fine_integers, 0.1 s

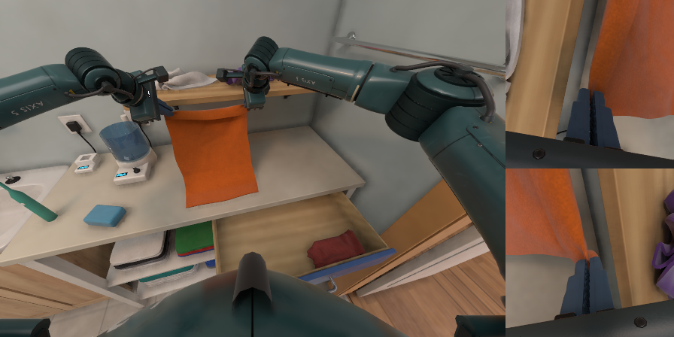R 674 17 1181, 67 18 -72, 69 19 70, 3. L 611 259 1182, 72 -15 -68, -69 -18 -70, 3. Base. Head 0 43. Camera 112 0 1405, 73 0 -68, 0 -100 0
67409,1724,118125,15518,20273,8239,302,61054,25863,118151,-19107,17039,-9756,338,0,0,0,-14,7490

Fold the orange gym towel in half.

67408,1723,118124,15519,20262,8255,362,61071,25894,118138,-19093,17021,-9766,368,3,-1,-5,-18,7492
